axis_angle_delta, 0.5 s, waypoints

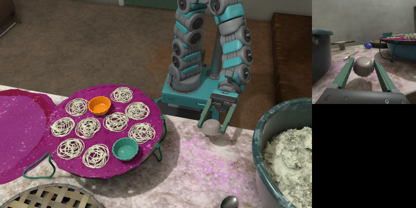R 591 162 67, 97 -23 -6, -24 -96 -18, 60. Camera 1105 136 703, -65 -18 -74, -25 97 -2

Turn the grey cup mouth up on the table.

position: -0.4 0.4 0.0; rotation: 0.96 -0.26 -0.06 51.1; gripper: 5.8
